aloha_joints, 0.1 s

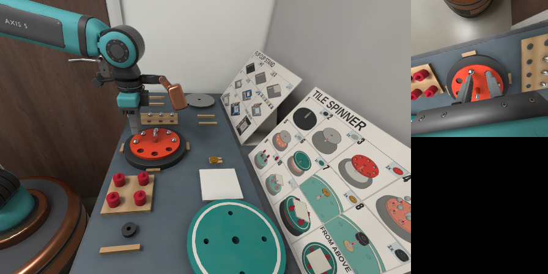R joints 25 -1 102 0 79 -5, 589 -250 90, 0 0 -100, 35 94 0, 30. Base. Camera 526 -763 422, 42 69 -59, 88 -46 7
[0.440, -0.018, 1.778, -0.004, 1.379, -0.080, 0.27, 0.000, 0.000, 0.000]

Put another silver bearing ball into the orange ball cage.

[0.329, -0.012, 1.765, -0.003, 1.389, 0.031, 0.27, 0.000, 0.000, 0.000]
